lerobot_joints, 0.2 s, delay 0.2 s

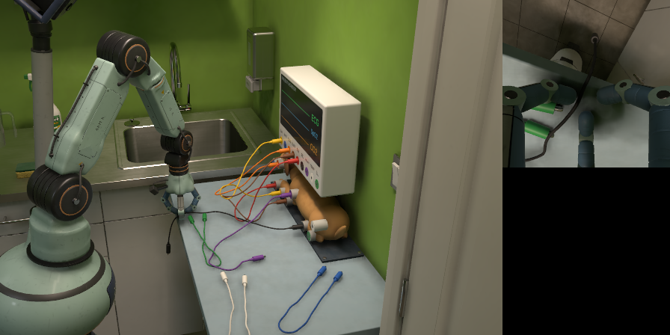R joints -36 24 126 -11 25 -36, 298 230 4, 0 -1 -100, 14 99 -1, 26, tips 0 -21 133, 18 11 133, -18 10 133. Torso joints 282. Camera 130 -1302 887, 23 88 -43, 97 -25 -1
{"j1.pos": -36.0, "j2.pos": 23.6, "j3.pos": 125.8, "j4.pos": -11.2, "j5.pos": 25.2, "j6.pos": -36.2, "grip.pos": 18, "thumb_x.pos": 0.0, "thumb_y.pos": -20.6, "thumb_z.pos": 132.6, "index_x.pos": 18.1, "index_y.pos": 10.7, "index_z.pos": 132.5, "middle_x.pos": -18.1, "middle_y.pos": 10.4, "middle_z.pos": 132.8, "t1.pos": 281.6}

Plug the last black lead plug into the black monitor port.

{"j1.pos": -36.0, "j2.pos": 24.6, "j3.pos": 125.8, "j4.pos": -11.6, "j5.pos": 24.1, "j6.pos": -35.8, "grip.pos": 8, "thumb_x.pos": 0.0, "thumb_y.pos": -13.0, "thumb_z.pos": 132.5, "index_x.pos": 11.6, "index_y.pos": 6.8, "index_z.pos": 132.4, "middle_x.pos": -10.8, "middle_y.pos": 6.5, "middle_z.pos": 132.5, "t1.pos": 281.6}
